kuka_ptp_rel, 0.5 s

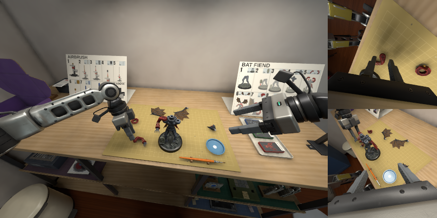R joints -5 76 17 132 101 -65 -19, 370 -233 199, 39 59 -71, 84 -55 0, 85. L joints 67 42 -72 97 91 -89 -24, 423 142 55, -18 -25 -95, 95 22 -24, 34. Torso joints 391. Base. Head 0 40. Camera 125 0 453, 76 0 -64, 0 -100 0

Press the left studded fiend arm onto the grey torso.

L: PTP_REL {A1 -2.68, A2 -0.94, A3 -1.22, A4 -0.38, A5 -2.52, A6 2.72, A7 -0.04}
